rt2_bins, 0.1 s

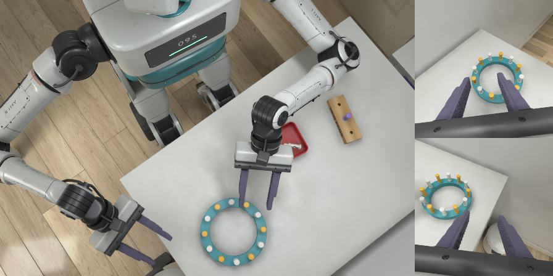R 520 -293 157, 64 31 -71, 44 -90 0, 60. L 539 -28 165, 59 -40 -70, -55 -83 1, 58. Base. Camera 529 -146 1221, -18 9 -98, 48 88 -1

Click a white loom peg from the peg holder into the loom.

0 128 128 128 128 128 128 135 128 128 128 128 127 128 134 128 128 128
